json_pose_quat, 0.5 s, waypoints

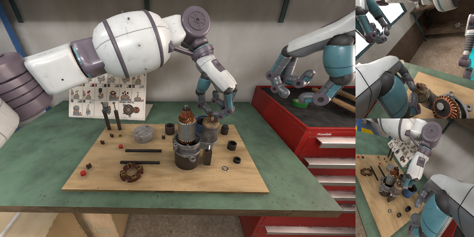R 570 -239 297, 0 0 -100, 84 54 0, 7, tips 24 39 134, 26 78 136, 9 54 93. L 676 -93 196, 1 6 -100, 60 80 5, 0, tips 24 -44 133, 27 -71 136, 9 -54 81. Base. Camera 256 2 436, 86 2 -52, 2 -100 0
{"right": {"position": [0.570, -0.239, 0.297], "rotation": [0.001, 0.482, 0.876, 0.001], "gripper": 0.007, "thumb": [0.024, 0.039, 0.134], "index": [0.026, 0.078, 0.136], "middle": [0.009, 0.054, 0.093]}, "left": {"position": [0.676, -0.093, 0.196], "rotation": [0.005, -0.314, -0.949, -0.030], "gripper": 0.000, "thumb": [0.024, -0.044, 0.133], "index": [0.027, -0.071, 0.136], "middle": [0.009, -0.054, 0.081]}, "base": [0.000, 0.000, 0.000]}

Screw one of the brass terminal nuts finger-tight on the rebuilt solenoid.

{"left": {"position": [0.677, -0.091, 0.195], "rotation": [0.003, -0.113, -0.993, -0.035], "gripper": 0.001, "thumb": [0.023, -0.042, 0.133], "index": [0.027, -0.074, 0.135], "middle": [0.009, -0.054, 0.083]}}
